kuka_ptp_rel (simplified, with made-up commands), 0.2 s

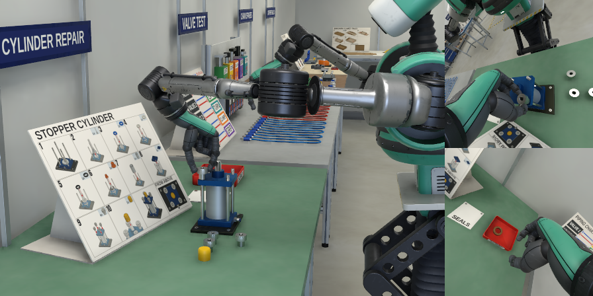R joints 46 74 -18 128 69 -89 42, 444 -291 230, 0 0 -100, 100 -1 0, 22, tips 15 22 124, 15 73 126, 7 44 74, -10 40 66, -21 39 59. L joints 101 23 -98 53 130 -105 -114, 523 127 149, 1 1 -100, 85 53 1, 12, tips 15 -28 125, 15 -66 126, 7 -45 63, -10 -42 56, -22 -42 51. Torso joints 268. Base. Camera 178 1563 525, 20 -96 -22, -98 -20 0

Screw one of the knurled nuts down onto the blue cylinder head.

R: PTP_REL {A1 -0.14, A2 0.10, A3 0.09, A4 -0.09, A5 0.07, A6 0.15, A7 -0.09}
L: PTP_REL {A1 1.45, A2 10.69, A3 -0.42, A4 13.63, A5 1.89, A6 17.00, A7 22.95}
L: GRIP(14.9)
L: SET_thumb({thumb_x -0.5, thumb_y 3.6, thumb_z 0.2})
L: SET_index({index_x 0.3, index_y -2.4, index_z 0.3})
